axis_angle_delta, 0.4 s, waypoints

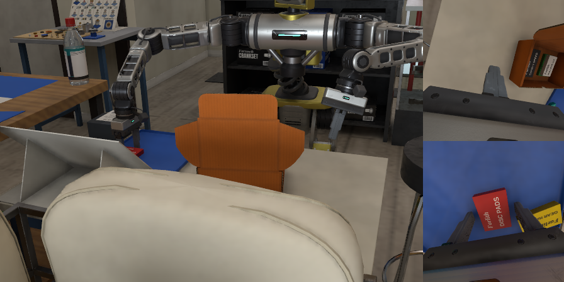R 426 -477 21, 0 0 -100, 100 -8 0, 78. L 458 190 151, 29 -21 -93, 12 -96 26, 0. Base. Camera 1684 283 640, -87 -32 -38, -33 94 -4

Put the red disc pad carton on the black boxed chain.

right position: 0.0 0.0 -0.1; gripper: 4.6
left position: 0.0 0.0 0.0; rotation: -0.17 0.92 0.36 0.1
base: 0.0 0.0 0.0
